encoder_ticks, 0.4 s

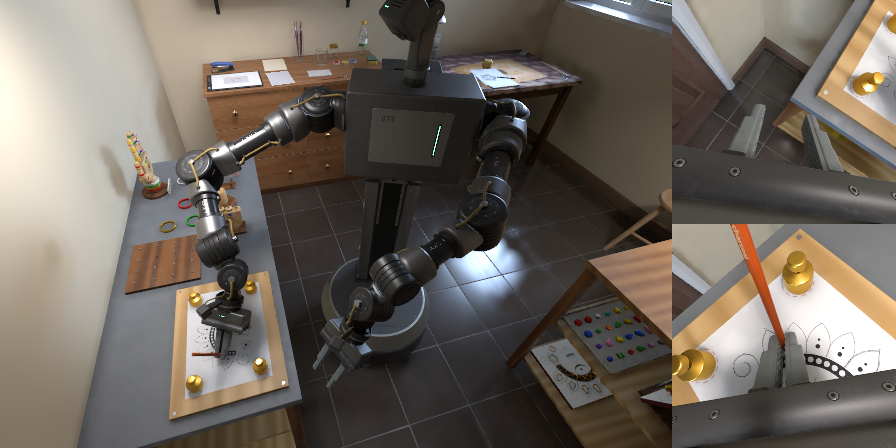R joints 62 57 -84 92 -35 -37 112, 639 -435 36, 64 -9 -76, -14 -99 0, 5. L joints 82 -13 -100 46 -43 -8 -79, 682 -159 99, 42 -42 -80, -71 -70 0, 42. Torso joints 747. Base. Camera 989 -110 883, -71 -7 -70, -12 99 1
2757,2695,1097,3089,1652,1631,3326,5,2980,1904,908,2571,1563,1955,1153,42,747,0,0,2048

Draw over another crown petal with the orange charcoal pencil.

2773,2659,1110,2972,1654,1698,3275,0,2980,1905,908,2573,1562,1954,1154,42,747,0,0,2048
